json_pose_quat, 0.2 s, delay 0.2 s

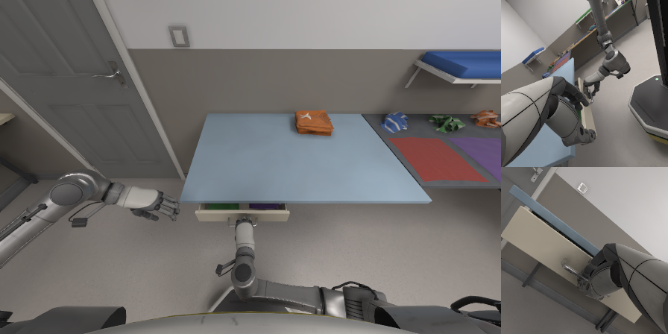R 425 36 680, 59 0 -81, 81 1 59, 0, tips 18 48 132, 23 57 134, 7 51 132, -11 56 129. L 381 292 852, 2 -18 -98, -9 98 -18, 50, tips 13 -18 134, 25 -84 135, 6 -84 135, -12 -84 131. Base. Head 0 48. Camera 130 2 1383, 67 0 -74, 0 -100 0
{"right": {"position": [0.425, 0.036, 0.680], "rotation": [0.220, 0.670, 0.674, 0.218], "gripper": 0.000, "thumb": [0.018, 0.048, 0.132], "index": [0.023, 0.057, 0.134], "middle": [0.007, 0.051, 0.132], "ring": [-0.011, 0.056, 0.129]}, "left": {"position": [0.381, 0.292, 0.852], "rotation": [0.005, -0.044, 0.995, -0.091], "gripper": 0.050, "thumb": [0.013, -0.018, 0.134], "index": [0.025, -0.084, 0.135], "middle": [0.006, -0.084, 0.135], "ring": [-0.012, -0.084, 0.131]}, "base": [0.000, 0.000, 0.000], "head": [-0.001, 0.837]}

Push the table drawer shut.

{"right": {"position": [0.442, 0.036, 0.683], "rotation": [0.219, 0.672, 0.673, 0.219], "thumb": [0.023, 0.082, 0.113], "index": [0.021, 0.039, 0.124], "middle": [0.006, 0.045, 0.129], "ring": [-0.011, 0.055, 0.129]}, "left": {"thumb": [0.014, -0.018, 0.134]}}
